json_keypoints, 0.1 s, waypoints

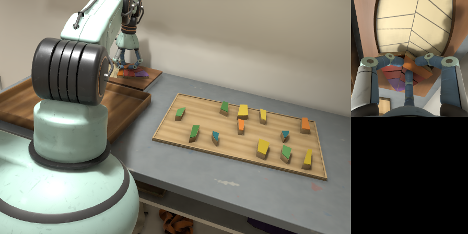R 631 225 42, -9 3 -100, 96 -28 -9, 26, tips 0 -21 132, 19 10 133, -18 9 132. Base. Camera -524 -368 600, 82 25 -51, 35 -93 10
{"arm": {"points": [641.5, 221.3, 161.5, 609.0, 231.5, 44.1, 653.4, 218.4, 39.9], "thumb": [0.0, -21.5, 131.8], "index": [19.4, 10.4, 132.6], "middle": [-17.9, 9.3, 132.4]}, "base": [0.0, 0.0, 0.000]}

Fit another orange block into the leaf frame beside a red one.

{"arm": {"points": [640.2, 222.1, 162.3, 606.9, 232.3, 44.8, 654.1, 218.3, 40.7], "thumb": [0.0, -23.4, 131.8], "index": [21.4, 11.4, 131.7], "middle": [-20.0, 11.3, 132.4]}}
